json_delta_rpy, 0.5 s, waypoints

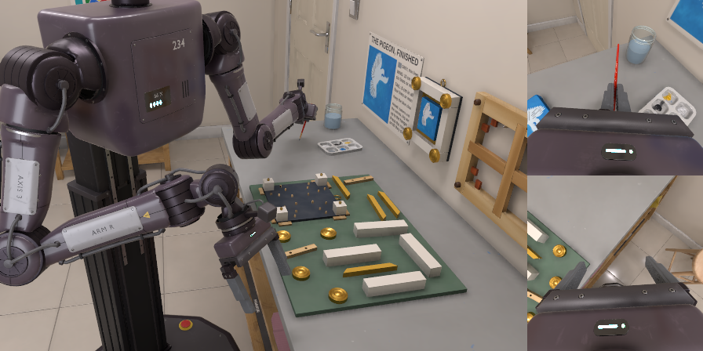R 439 -95 145, 50 0 -87, 0 -100 0, 110. L 15 810 92, -19 78 -59, 97 24 0, 4. Base. Camera 792 -640 725, -49 73 -47, 83 56 1

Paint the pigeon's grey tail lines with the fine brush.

{"right": {"position": {"x": 0.7, "y": 0.1, "z": -0.2}}, "left": {"position": {"x": -91.4, "y": -38.2, "z": -6.0}, "rotation": {"roll": -5.9, "pitch": -1.6, "yaw": -17.8}, "grip": 0.06}, "base": {"forward": 0.0, "left": -0.1, "turn_left": 0.0}}
